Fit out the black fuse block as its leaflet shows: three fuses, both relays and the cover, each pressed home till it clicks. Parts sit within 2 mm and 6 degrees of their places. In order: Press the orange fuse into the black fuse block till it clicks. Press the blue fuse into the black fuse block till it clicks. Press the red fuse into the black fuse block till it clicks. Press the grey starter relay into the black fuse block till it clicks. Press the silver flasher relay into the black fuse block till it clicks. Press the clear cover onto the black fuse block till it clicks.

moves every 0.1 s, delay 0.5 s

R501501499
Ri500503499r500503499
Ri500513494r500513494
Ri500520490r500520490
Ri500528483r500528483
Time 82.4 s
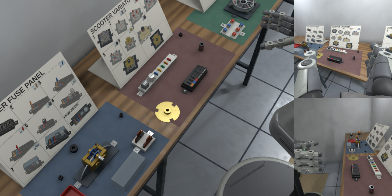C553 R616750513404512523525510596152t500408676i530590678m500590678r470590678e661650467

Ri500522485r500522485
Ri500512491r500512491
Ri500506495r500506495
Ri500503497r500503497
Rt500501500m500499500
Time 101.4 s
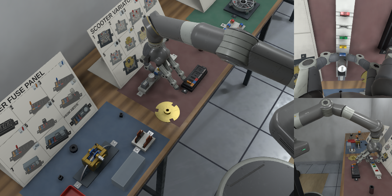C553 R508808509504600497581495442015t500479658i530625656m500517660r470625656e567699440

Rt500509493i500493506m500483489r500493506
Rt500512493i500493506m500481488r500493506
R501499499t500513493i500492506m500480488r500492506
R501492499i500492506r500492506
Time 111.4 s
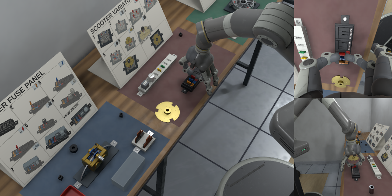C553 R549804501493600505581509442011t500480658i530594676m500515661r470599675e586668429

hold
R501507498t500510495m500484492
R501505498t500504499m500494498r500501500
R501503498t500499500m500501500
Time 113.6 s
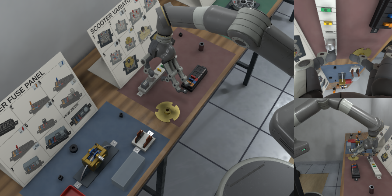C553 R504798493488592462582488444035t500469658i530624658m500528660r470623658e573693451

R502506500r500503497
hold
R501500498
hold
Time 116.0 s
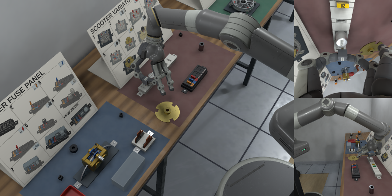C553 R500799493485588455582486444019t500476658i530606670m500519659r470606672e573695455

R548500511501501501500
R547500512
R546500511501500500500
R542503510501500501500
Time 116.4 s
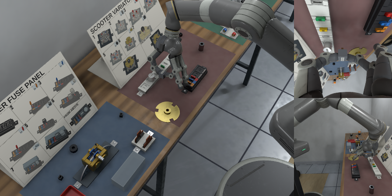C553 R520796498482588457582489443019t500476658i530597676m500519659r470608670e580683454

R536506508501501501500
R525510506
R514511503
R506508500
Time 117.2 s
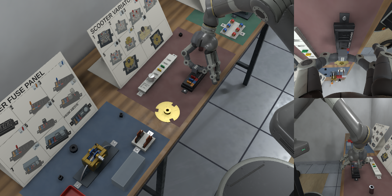C553 R552800506478589459581493441019t500476658i530596676m500519659r470608670e591673460

hold
hold
hold
hold
R502502500501499501500
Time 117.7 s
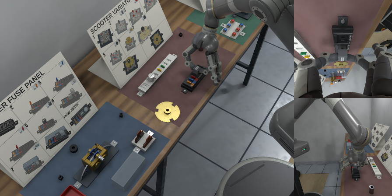C553 R552800506478589459581493441019t500476658i530596676m500519659r470608670e591673460

R503504500502499502500
R502506499
R501506499
R500506499
R501506499
R502507499
R501508499
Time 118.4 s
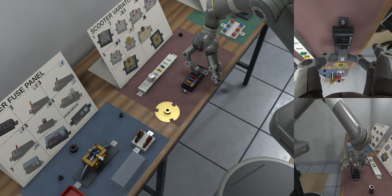C553 R553801506477589461581495442019t500476658i530596676m500519659r470608670e591673460

R501509500500500500500
R502511499
R502513499
R502512499
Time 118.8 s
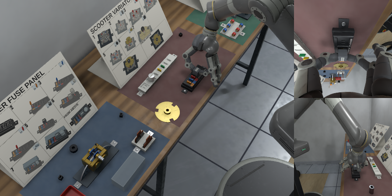C553 R552803506477589461581495442019t500477657i530596676m500519659r470608670e590674461

R502511500
hold
hold
R502507500t500512494i500499500m500479490
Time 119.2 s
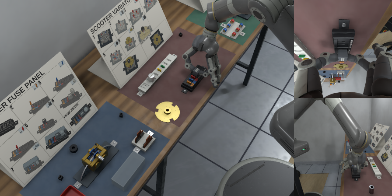C553 R552805506476589461581496442019t500477657i530596676m500519658r470608670e590675461

R502504500t500500501i500499500m500498501
R502502500t500498500i500501500m500500501
R502498500t500497500i500501500m500502501
R501492499t500497499m500503499
R498485499t500493501i500508496m500508500r500505497
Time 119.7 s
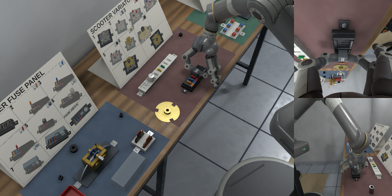C553 R552805506477589461581496442019t500477657i530596676m500519658r470608670e589675461

R486481498t500493500i500517490m500509500r500510492
R471482496t500496501i500518489m500506501r500511491
R459490494i500516489r500510492
R453498493499499499500i500513490r500508493
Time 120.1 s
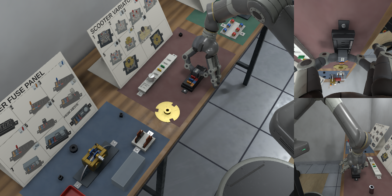C553 R552803506477589461581495442025t500473657i530596676m500522659r470608670e590674461

R451502494i500510492r500506495
R451503494
R452503493
R453504494500500500500
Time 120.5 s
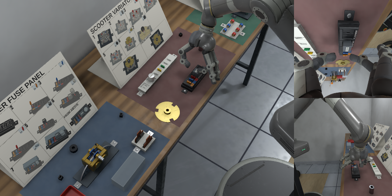C553 R543796505477589461581495442038t500468658i530612667m500529660r470617663e589674457

R458508494
R466513495
R480517497
R492519498
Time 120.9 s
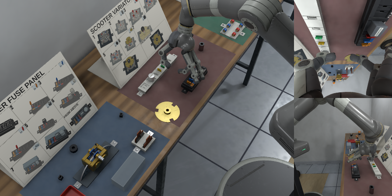C553 R519797503479589459582493443038t500468658i530624658m500530660r470624657e580684457

R499515499
R500509499
hold
R502502499
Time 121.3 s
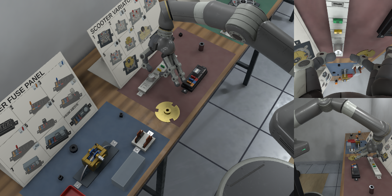C553 R504801501480589459582492443038t500468658i530624657m500530660r470624657e574695458

hold
hold
Rt500505500m500496500
Rm500495500
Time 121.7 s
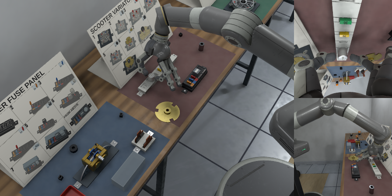C553 R502807501479589459582493443038t500468658i530624657m500530660r470624657e573698459

R501500499t500505500
Rt500503500m500495500
Rt500503500m500495500
hold
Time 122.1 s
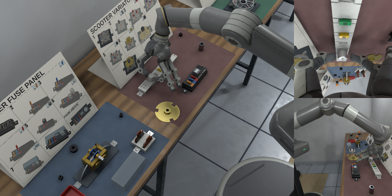C553 R503807501479589459582493443037t500469658i530624657m500529660r470624657e573698459

Rt500499499m500500501
Rt500507495i500497502m500486493r500497503
Rt500517490i500493506m500473483r500493506
Rt500523486i500492506m500465474r500493506
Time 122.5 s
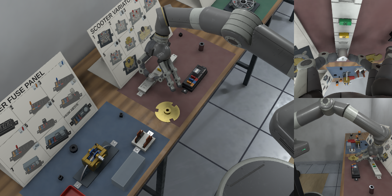C553 R503807501479589459582493443025t500474658i530624657m500523660r470624657e573698459

R501499499t500522487i500492506m500467477r500492506
R501491499t500524487i500492506m500465477r500492506
R503483500i500492505r500492506
R513477502i500492505r500492505
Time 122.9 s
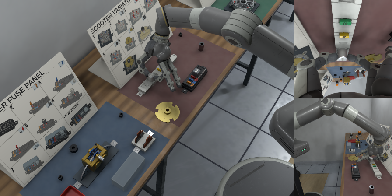C553 R503807501479589459582493443021t500475657i530621660m500520658r470622659e573698459

R525475504i500492505m500465475r500492505
R538480507i500492505r500492505
R547489509500500500500i500492505r500492504
R551494511500500501500i500491504r500494503
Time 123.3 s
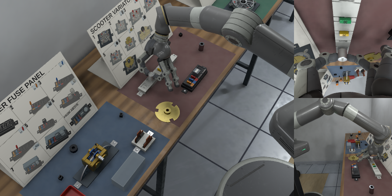C553 R503803501479589459582493443021t500476657i530611667m500520659r470612667e574695458

R551496511e514488509
R551496510500500500500i500496502r500495502
R550497510
R549499511501500500500
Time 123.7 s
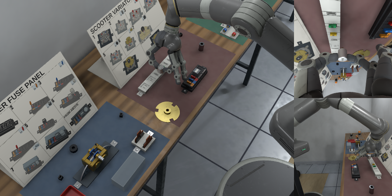C553 R521794505478589460582494442020t500476657i530600674m500520659r470601674e581683457

R545501509
R536506506
R526513505
R513516502
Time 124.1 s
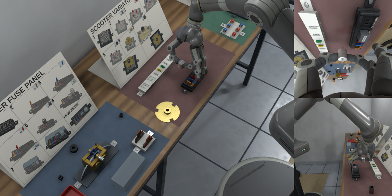C553 R543793510476589460581496442020t500476657i530595676m500520659r470596676e589674459

R504515500
R501509499
R501503499
hold
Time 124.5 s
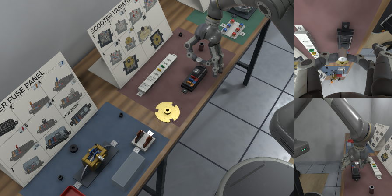C553 R556795513476589461581496442020t500476657i530595676m500520659r470595676e594671463

R500500498500501500500
hold
R501501499
hold
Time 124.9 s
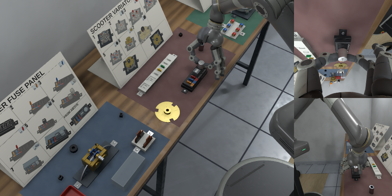C553 R557799513477589461581496442020t500476657i530595676m500520659r470595676e593673464

hold
R500500499
hold
hold
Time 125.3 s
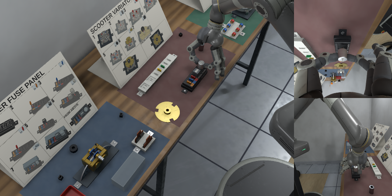C553 R557799513476589461581496441020t500476657i530595676m500520659r470595676e593673464

hold
R501502499
R501504500500499501500
R501506500
R501506499
R501506499
R501506499
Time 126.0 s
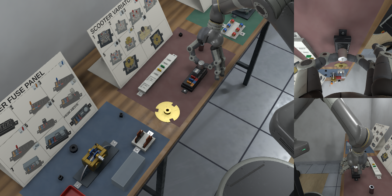C553 R557800513476589461581496442020t500476657i530595676m500520659r470595676e593674464

R501507499
R501508499
R501509499
R501511498
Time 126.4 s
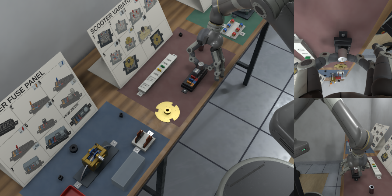C553 R557802513476589460581496442021t500476657i530595676m500520659r470595676e593675465

R501513498
R501514499
R501514499
R501513499
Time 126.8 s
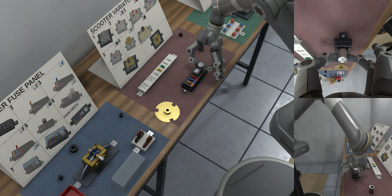C553 R557803513475589461581497442021t500476657i530595676m500520658r470595676e592676466

hold
hold
R501509499t500518491m500471484
R502505499t500506497m500488496
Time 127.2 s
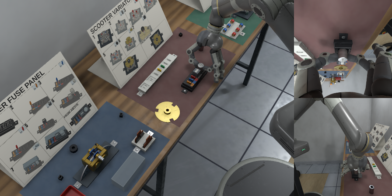C553 R557804513475589461581497442021t500476656i530595676m500521658r470595676e592676466

R501502499t500499500m500499500
R501499499t500498500m500501500
R501495499t500497500m500503500
R501490499t500496500m500503500
R501482499t500491501i500514492m500510501r500514493
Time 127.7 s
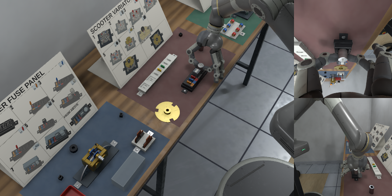C553 R557804513476589461581497442021t500476656i530595676m500520658r470595676e592676466

R501477499i500519489r500517491
R501480499t500495501i500523485r500517490
R501486499i500517488m500503501r500515489
R500493499i500511492r500513490
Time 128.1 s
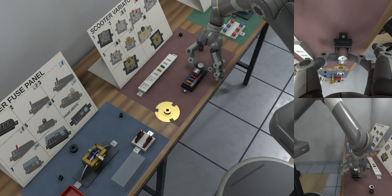C553 R557801513476589461581496442029t500472656i530595676m500524658r470596676e593675465

Ri500506495r500510492
hold
hold
Rr500501499
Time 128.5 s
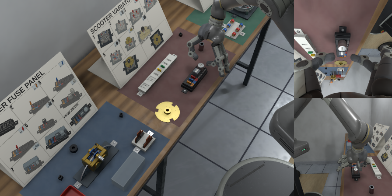C553 R557793513476589461581496442043t500466657i530618662m500532659r470614665e596670463

Ri500505495
Rt500493508i500501499m500507507r500496504
Rt500476518i500492506m500525517r500485511
Rt500458519i500479513m500544518r500474517
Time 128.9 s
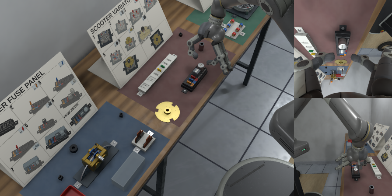C553 R557793513476589460581496442044t500465658i530620661m500533660r470624658e596670462

Rt500454512i500480512m500548510r500472516
Ri500482508r500480510
Rt500479497m500515498
Rm500504499r500496502
hold
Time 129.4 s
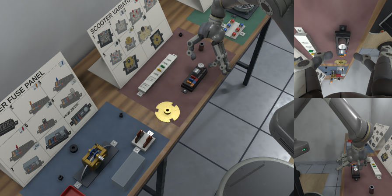C553 R557793513476589460581496442090t500445674i530609670m500558677r470611668e596670462

R500498498t500502499i500497500m500496500r500494501
R497487492502500501500t500511500i500488500m500488500r500487500
R493475485505501502500t500512500i500488500m500488500r500488500
R487470473509502503500t500510499i500490499m500489499r500490499
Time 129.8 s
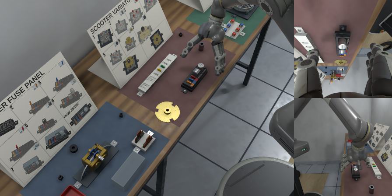C553 R557793513476589460581496442152t500409676i530590678m500590678r470591678e596670462

R481470464511502503500t500508499i500490499m500489499r500489499
R478471459512502504500t500506500i500489500m500489500r500488500
R477473458513502505500t500506500i500488500m500488500r500488500
R477476457513502504500t500507500i500488500m500487500r500487500
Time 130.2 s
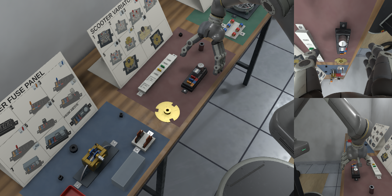C553 R555787510474590464581500441138t500418677i530579679m500579678r470579678e598665457

R476479456511502504500t500508500i500488500m500488500r500488500
R474484455509501504500t500509500i500488500m500489500r500489500
R474488454507501504500t500509499i500495500m500494500r500495500
R474492453505501503500t500510499i500496500m500496500r500497500
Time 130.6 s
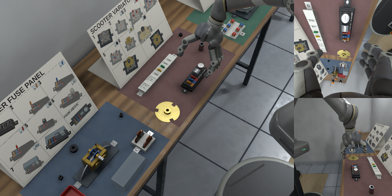C553 R544773492467593484578518440114t500426676i530565678m500564678r470564678e610650436

R473496453503501502500t500511500i500498500
R473500454500500502500t500503500i500497500m500497500r500497500
R473504454498499502500t500515500i500489500m500490500r500490500
R474507454497499502500t500504500i500499500m500500501r500499500
